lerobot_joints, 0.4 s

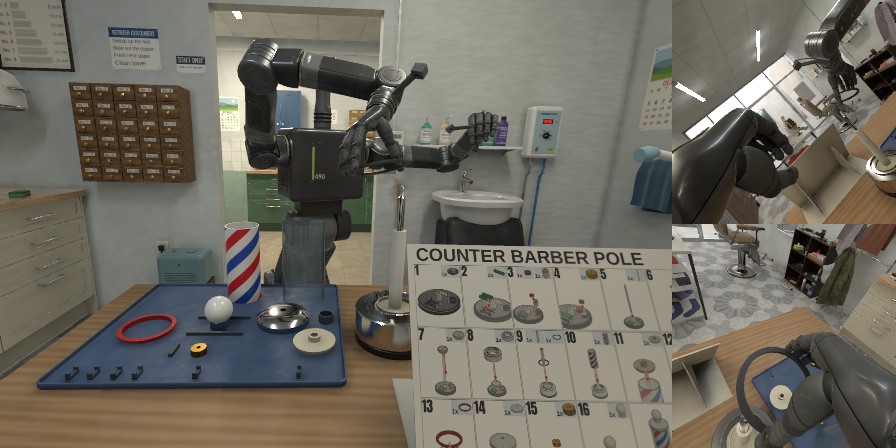R joints 130 14 -119 85 -91 96 -32, 559 -133 370, 40 4 -92, 15 -99 3, 96, tips 14 -16 121, 21 109 122, 4 109 125, -13 106 122, -27 101 104. L joints 48 84 -23 113 134 -39 -41, 442 269 426, 48 -51 -71, -39 60 -69, 16, tips 15 -31 124, 21 -62 125, 4 -62 126, -12 -62 122, -28 -65 109. Torso joints 313. Base. Camera 1103 -502 397, -87 45 -22, 45 89 2
{"right_j1.pos": 130.3, "right_j2.pos": 13.6, "right_j3.pos": -119.4, "right_j4.pos": 84.8, "right_j5.pos": -90.9, "right_j6.pos": 95.9, "right_j7.pos": -32.1, "right_grip.pos": 100, "right_thumb_x.pos": 14.5, "right_thumb_y.pos": -16.3, "right_thumb_z.pos": 121.1, "right_index_x.pos": 21.3, "right_index_y.pos": 108.8, "right_index_z.pos": 122.5, "right_middle_x.pos": 4.1, "right_middle_y.pos": 108.6, "right_middle_z.pos": 124.5, "right_ring_x.pos": -12.7, "right_ring_y.pos": 105.5, "right_ring_z.pos": 122.0, "right_little_x.pos": -27.4, "right_little_y.pos": 101.0, "right_little_z.pos": 104.1, "left_j1.pos": 47.8, "left_j2.pos": 83.6, "left_j3.pos": -23.4, "left_j4.pos": 112.6, "left_j5.pos": 133.7, "left_j6.pos": -39.4, "left_j7.pos": -40.9, "left_grip.pos": 16, "left_thumb_x.pos": 15.2, "left_thumb_y.pos": -31.4, "left_thumb_z.pos": 124.4, "left_index_x.pos": 20.9, "left_index_y.pos": -62.0, "left_index_z.pos": 125.4, "left_middle_x.pos": 4.1, "left_middle_y.pos": -62.3, "left_middle_z.pos": 125.7, "left_ring_x.pos": -12.4, "left_ring_y.pos": -62.3, "left_ring_z.pos": 121.7, "left_little_x.pos": -27.7, "left_little_y.pos": -65.1, "left_little_z.pos": 109.4, "t1.pos": 313.3, "forward.pos": 0.0, "left.pos": 0.0, "turn_left.pos": 0.0}

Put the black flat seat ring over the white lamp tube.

{"right_j1.pos": 124.3, "right_j2.pos": 11.1, "right_j3.pos": -119.7, "right_j4.pos": 85.2, "right_j5.pos": -98.8, "right_j6.pos": 85.9, "right_j7.pos": -33.1, "right_grip.pos": 99, "right_thumb_x.pos": 15.0, "right_thumb_y.pos": -11.8, "right_thumb_z.pos": 121.8, "right_index_x.pos": 20.6, "right_index_y.pos": 105.7, "right_index_z.pos": 123.2, "right_middle_x.pos": 4.1, "right_middle_y.pos": 107.6, "right_middle_z.pos": 124.5, "right_ring_x.pos": -12.7, "right_ring_y.pos": 105.4, "right_ring_z.pos": 122.0, "right_little_x.pos": -27.7, "right_little_y.pos": 102.6, "right_little_z.pos": 102.8, "left_j1.pos": 47.9, "left_j2.pos": 83.5, "left_j3.pos": -23.4, "left_j4.pos": 112.7, "left_j5.pos": 133.6, "left_j6.pos": -39.3, "left_j7.pos": -40.8, "left_grip.pos": 16, "left_thumb_x.pos": 15.3, "left_thumb_y.pos": -31.4, "left_thumb_z.pos": 124.4, "left_index_x.pos": 20.9, "left_index_y.pos": -62.5, "left_index_z.pos": 125.6, "left_middle_x.pos": 4.1, "left_middle_y.pos": -62.5, "left_middle_z.pos": 125.8, "left_ring_x.pos": -12.4, "left_ring_y.pos": -62.2, "left_ring_z.pos": 121.8, "left_little_x.pos": -27.7, "left_little_y.pos": -65.4, "left_little_z.pos": 109.5, "t1.pos": 313.3, "forward.pos": 0.0, "left.pos": 0.0, "turn_left.pos": 0.0}
